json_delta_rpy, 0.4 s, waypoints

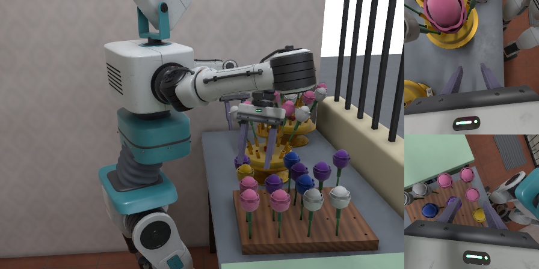R 243 -290 224, -28 -18 -95, -58 81 2, 70. L 479 179 142, -11 -40 -91, -96 27 -1, 54. Base. Camera -320 -1118 704, 41 84 -36, 89 -45 -3

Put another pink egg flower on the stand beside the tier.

{"right": {"position": {"x": -26.5, "y": -14.8, "z": -43.0}, "rotation": {"roll": -1.3, "pitch": 0.2, "yaw": -8.0}}, "left": {"position": {"x": 0.0, "y": -0.1, "z": 0.1}, "rotation": {"roll": 0.1, "pitch": 0.0, "yaw": 0.0}}, "base": {"forward": -0.2, "left": 0.0, "turn_left": 0.0}}
